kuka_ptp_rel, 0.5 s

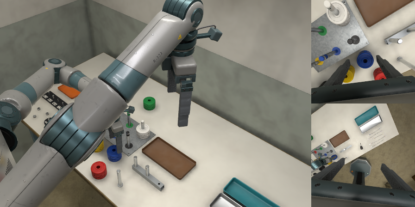R joints 135 -9 -117 27 140 -115 37, 630 24 643, 0 0 -100, 0 -100 0, 128. L joints 51 73 -63 124 75 -88 65, 444 415 87, -1 1 -100, 29 -96 -1, 92. Torso joints 742. Camera 476 -579 1183, 12 75 -66, 99 -16 0

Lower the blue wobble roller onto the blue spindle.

R: PTP_REL {A1 0.08, A2 0.13, A3 0.04, A4 0.31, A5 0.03, A6 0.12, A7 0.13}
L: PTP_REL {A1 -0.77, A2 0.28, A3 -0.30, A4 1.76, A5 -1.31, A6 0.62, A7 0.92}
